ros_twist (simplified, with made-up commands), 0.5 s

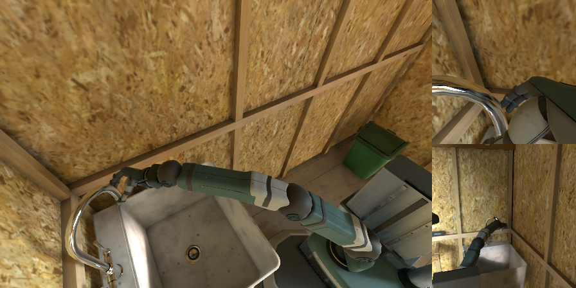R 715 -505 1106, 79 5 -61, 6 -100 0, 58, tips 15 9 125, 21 82 125, 4 83 126. Camera 565 -47 1704, -30 -59 -74, -87 49 -3

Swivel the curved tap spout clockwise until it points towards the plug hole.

twist: {linear: {x: 0.010, y: 0.000, z: -0.014}, angular: {x: 0.00, y: 0.00, z: 0.01}}
gripper: {position: 0.018}
thumb: {thumb_x: 0.000, thumb_y: 0.031, thumb_z: 0.000}
index: {index_x: 0.000, index_y: -0.040, index_z: 0.000}
middle: {middle_x: 0.000, middle_y: -0.040, middle_z: 0.000}
